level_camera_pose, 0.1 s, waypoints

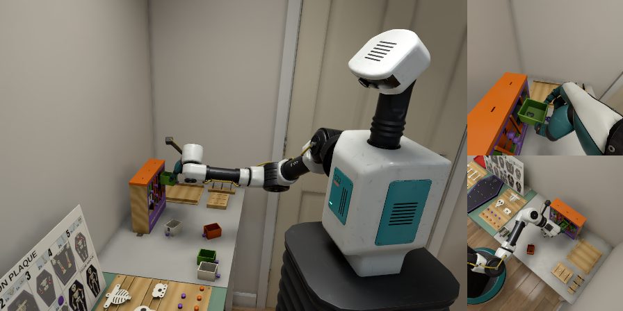R -209 628 1245, -53 84 14, 26 0 97, 24, tips 15 20 124, 16 73 125, 6 45 62, -10 43 56, -22 41 51. Base. Camera 831, 2 39 92, 100 -5 0
R448657561447584514526500597024t500500500i500500500m500500500r500500500l500500500 B500500500

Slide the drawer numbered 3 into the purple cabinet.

R446657561447584514526500597009t501515497i502484497r499500500l501499501
